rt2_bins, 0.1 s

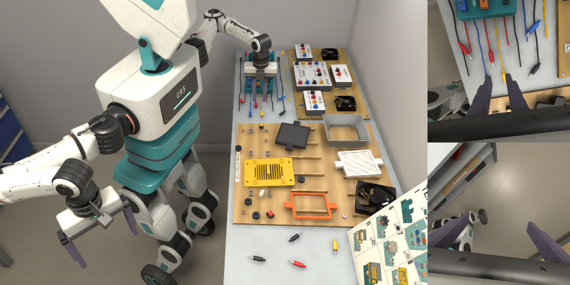R 220 -470 229, 0 0 -100, -40 -92 0, 128. L 238 418 81, -1 1 -100, 92 38 0, 30. Base. Camera 705 -711 993, -39 61 -69, 87 48 -6

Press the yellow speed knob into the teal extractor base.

0 128 128 128 128 128 128 0 138 112 128 128 128 130 196 128 128 128
